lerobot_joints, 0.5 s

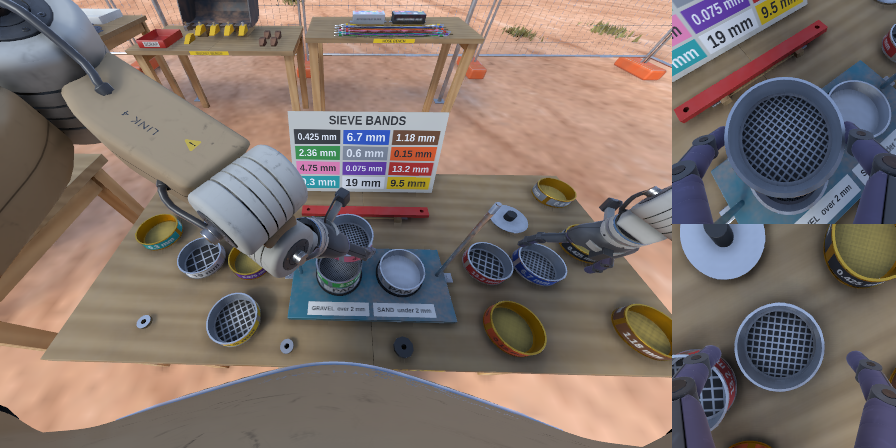R joints 116 77 -126 109 -69 -13 -120, 361 -516 74, 23 -14 -96, -50 -87 1, 120, tips 0 -68 146, 0 69 147. L joints 108 -1 -105 126 -68 -36 -91, 358 -18 148, 52 -38 -76, -59 -81 0, 101, tips 0 59 147, 0 -58 147. Torso joints 468. Base. Camera 97 -2 544, 60 1 -80, 2 -100 0
{"right_j1.pos": 115.6, "right_j2.pos": 76.7, "right_j3.pos": -125.6, "right_j4.pos": 109.0, "right_j5.pos": -69.2, "right_j6.pos": -12.8, "right_j7.pos": -120.2, "right_grip.pos": 96, "right_thumb_x.pos": 0.0, "right_thumb_y.pos": -68.4, "right_thumb_z.pos": 145.9, "right_index_x.pos": 0.0, "right_index_y.pos": 68.7, "right_index_z.pos": 147.0, "left_j1.pos": 107.6, "left_j2.pos": -1.3, "left_j3.pos": -105.1, "left_j4.pos": 125.6, "left_j5.pos": -68.1, "left_j6.pos": -36.3, "left_j7.pos": -90.5, "left_grip.pos": 80, "left_thumb_x.pos": 0.0, "left_thumb_y.pos": 59.5, "left_thumb_z.pos": 146.6, "left_index_x.pos": 0.0, "left_index_y.pos": -57.8, "left_index_z.pos": 146.9, "t1.pos": 468.0, "forward.pos": 0.0, "left.pos": 0.0, "turn_left.pos": 0.0}

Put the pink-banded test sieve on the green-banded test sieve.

{"right_j1.pos": 115.5, "right_j2.pos": 76.7, "right_j3.pos": -125.6, "right_j4.pos": 108.9, "right_j5.pos": -69.1, "right_j6.pos": -12.7, "right_j7.pos": -120.3, "right_grip.pos": 95, "right_thumb_x.pos": 0.0, "right_thumb_y.pos": -68.3, "right_thumb_z.pos": 146.0, "right_index_x.pos": 0.0, "right_index_y.pos": 69.0, "right_index_z.pos": 147.1, "left_j1.pos": 105.2, "left_j2.pos": -0.7, "left_j3.pos": -107.8, "left_j4.pos": 132.4, "left_j5.pos": -68.1, "left_j6.pos": -41.9, "left_j7.pos": -89.5, "left_grip.pos": 68, "left_thumb_x.pos": 0.0, "left_thumb_y.pos": 38.8, "left_thumb_z.pos": 147.5, "left_index_x.pos": 0.0, "left_index_y.pos": -27.9, "left_index_z.pos": 146.8, "t1.pos": 468.0, "forward.pos": 0.1, "left.pos": 0.1, "turn_left.pos": 0.0}
